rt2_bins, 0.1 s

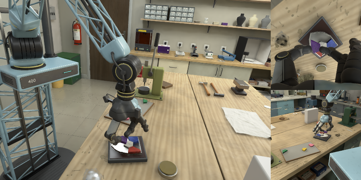R 693 -21 70, -1 0 -100, 12 99 0, 22, tips 0 -25 158, 30 111 167, 0 21 160, -30 111 168. Camera 1003 -482 509, -47 79 -39, 84 53 7

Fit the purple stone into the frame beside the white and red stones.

0 130 127 124 128 128 133 243 128 128 128 128 128 128 128 128 128 128 128 128
